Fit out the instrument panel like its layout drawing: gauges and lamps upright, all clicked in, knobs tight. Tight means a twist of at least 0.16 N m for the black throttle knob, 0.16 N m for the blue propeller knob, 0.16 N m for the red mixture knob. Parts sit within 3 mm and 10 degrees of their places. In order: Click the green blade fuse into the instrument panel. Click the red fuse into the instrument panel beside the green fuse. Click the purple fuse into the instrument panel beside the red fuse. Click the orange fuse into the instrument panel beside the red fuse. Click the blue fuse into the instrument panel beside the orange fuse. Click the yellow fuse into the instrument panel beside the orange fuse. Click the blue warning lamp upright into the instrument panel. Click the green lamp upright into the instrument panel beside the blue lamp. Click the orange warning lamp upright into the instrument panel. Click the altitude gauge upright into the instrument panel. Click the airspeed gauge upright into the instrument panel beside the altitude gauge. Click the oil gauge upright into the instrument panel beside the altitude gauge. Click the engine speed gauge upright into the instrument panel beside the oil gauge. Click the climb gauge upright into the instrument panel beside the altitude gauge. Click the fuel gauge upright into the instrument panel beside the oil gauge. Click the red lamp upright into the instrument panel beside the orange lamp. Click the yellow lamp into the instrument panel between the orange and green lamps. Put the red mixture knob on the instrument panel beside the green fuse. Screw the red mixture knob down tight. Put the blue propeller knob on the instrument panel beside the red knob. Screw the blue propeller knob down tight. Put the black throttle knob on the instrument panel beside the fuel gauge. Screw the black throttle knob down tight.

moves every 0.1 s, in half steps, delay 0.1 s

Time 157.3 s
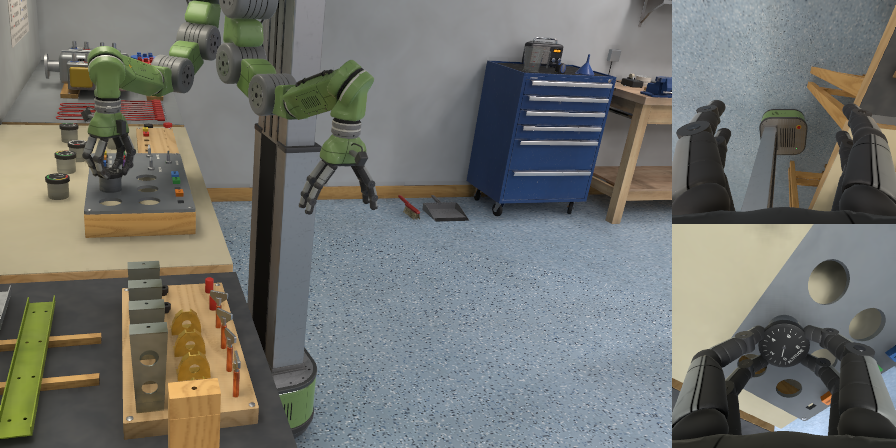C522 R374635643500600500552500585040t520473645i518529646m482527646r482474645e396585716 L513621582500600500408500461126t518574647i518426647m482426647r482574647e471578643

Ri504447466m504449468r504550470
Ri504447467m504449468r504550471
Ri504447467m504449468r504550471
R502506504i504447467m504449468r504550471
R502522504i504447467m504449468r504550471
R500530503i504447467m504449468r504550471
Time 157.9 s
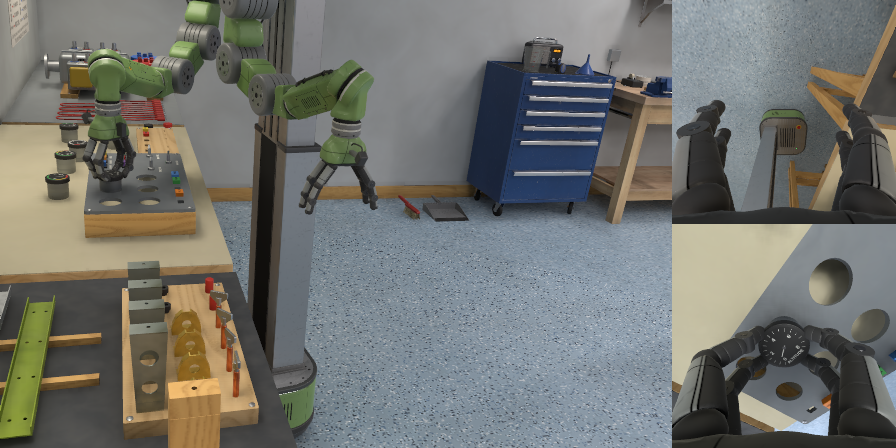C522 R374638643500600500552500585040t519473645i518529646m482527646r482474645e396586716 L513621582500600500408500461126t518574647i518426647m482426647r482574647e471578643

R500528503i504447466m504449467r504550470
R500520503t499520493i503469488m503470488r503529489
R500510503t500499500i500499500m500499500r500501500
R500504503i500501500m500501500r500499500
Rt500499500i500501500m500501500r500499500
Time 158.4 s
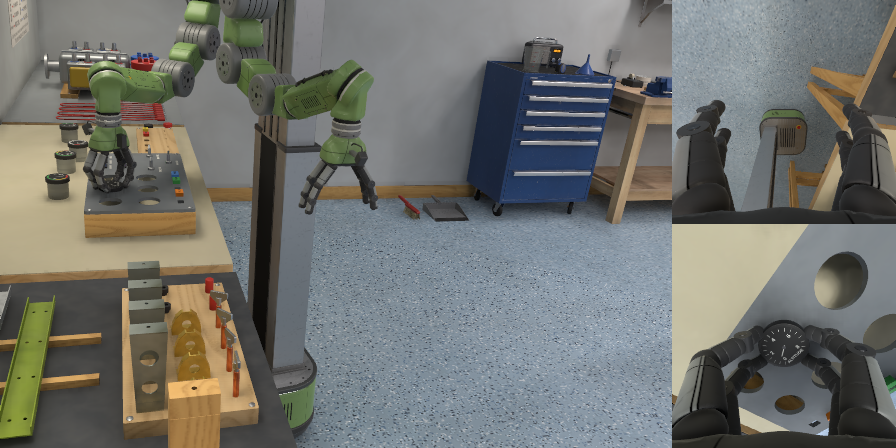C522 R374643643500600500552500585045t520470646i518531646m482529646r482471646e396588716 L513621582500600500408500461126t518574647i518426647m482426647r482574647e471578643

Rt500499500i500501500m500501500r500499500
Rt500498500i500501500m500502500r500499500
R499492504t500497500i500503500m500503500r500497500
R499482504m500503500
R500478503t499500500i500501500
R500482503t499500500m500502500r500498500
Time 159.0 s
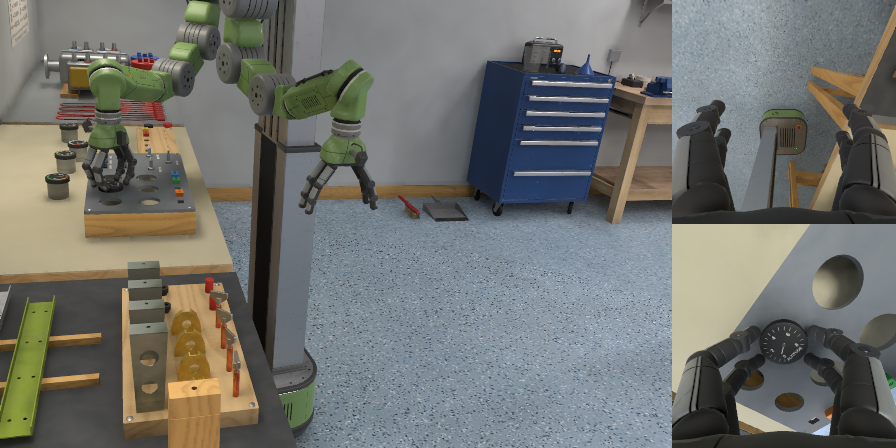C522 R373640643500600500552500585051t519467646i518534646m482532646r482468646e396587716 L513621582500600500408500461126t518574647i518426647m482426647r482574647e471578643

R500490503t499504501i500495501m500496501r500504501
R500498503t500509501i500490501
R502502501t500504500i500495500m500495500
Rt500505500i500494500m500494500r500505500
Rt500504499i500494498m500494498r500506498
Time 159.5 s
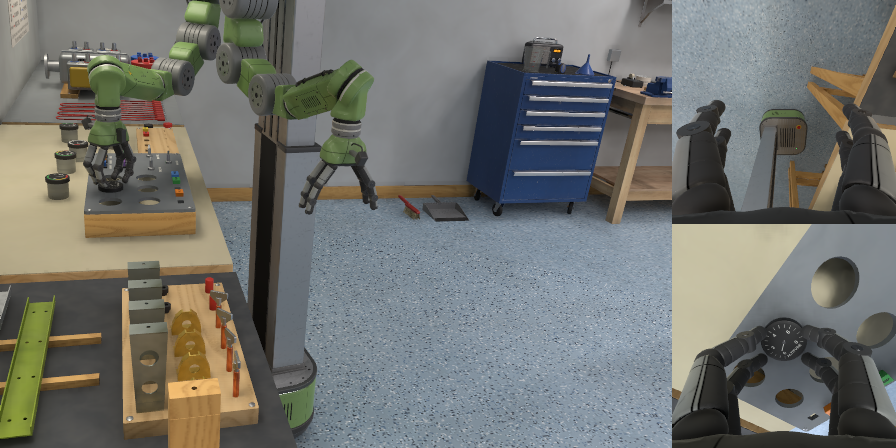C522 R374639643500600500552500585035t519475646i518526647m482526647r482473647e396587716 L513621582500600500408500461126t518574647i518426647m482426647r482574647e471578643

Rt500515496i500478493m500478493r500522493
Rt500503500i500495499m500495499r500505499
R500502503t500496502i500505502m500504502r500496502
R500508503
R500516503
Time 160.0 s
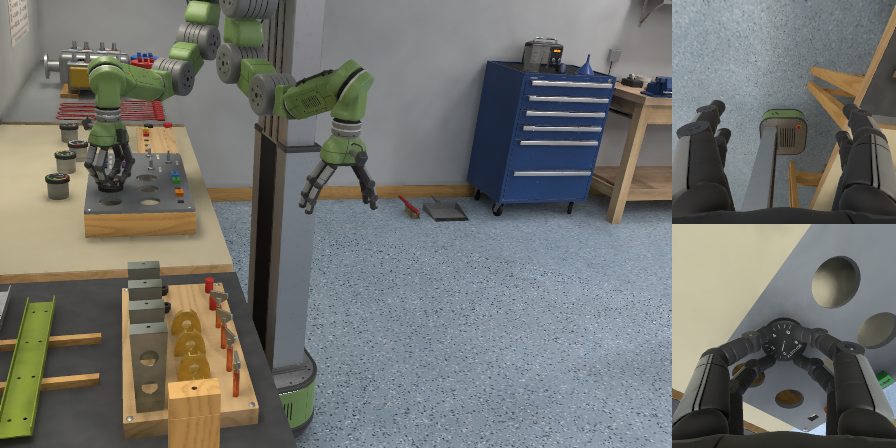C522 R373640643500600500552500585026t519479646i518521646m482521646r482479646e396587716 L513621582500600500408500461126t518574647i518426647m482426647r482574647e471578643

R501528506i500504501m500504501r500497501
R501542506t500496500r500496501
R501548506t500495501i500504502m500504502
Ri500504503m500504503r500494502
R500536507t500499501
